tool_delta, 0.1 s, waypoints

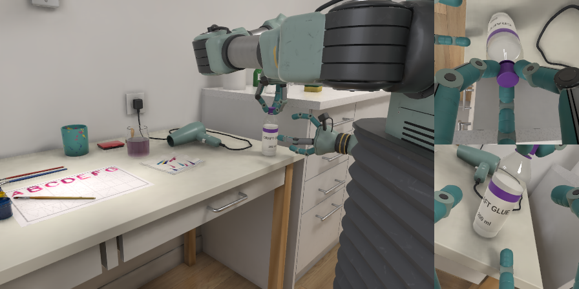R 237 228 952, -78 0 63, 63 0 78, 101, tips 0 -59 147, 51 30 146, -51 29 147. L 179 150 982, 0 97 23, -100 0 -1, 17, tips 0 17 146, 14 -8 146, -14 -8 146. Camera 309, 0 27 96, 100 -1 0

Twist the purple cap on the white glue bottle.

R500500500501499500501t500500500i500500500m500501500 L500500499500500500486t500496498i495503497m505504497
